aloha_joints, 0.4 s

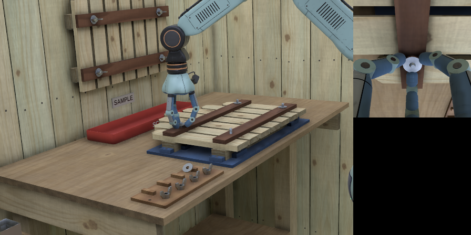R joints -13 26 87 -3 57 -128, 510 123 80, 0 0 -100, -79 61 1, 23, tips 0 -19 147, 17 10 147, -17 10 146. Torso joints 167. Base. Camera -211 1445 467, 47 -85 -24, -88 -47 -6
[-0.232, 0.452, 1.517, -0.048, 0.990, -2.231, 0.16, 0.000, -0.019, 0.147, 0.017, 0.010, 0.147, -0.017, 0.010, 0.146, 0.167, 0.000, 0.000, 0.000]

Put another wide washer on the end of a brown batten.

[-0.231, 0.452, 1.518, -0.048, 0.988, -2.231, 0.21, 0.000, -0.022, 0.147, 0.021, 0.012, 0.147, -0.020, 0.012, 0.146, 0.167, 0.000, 0.000, 0.000]
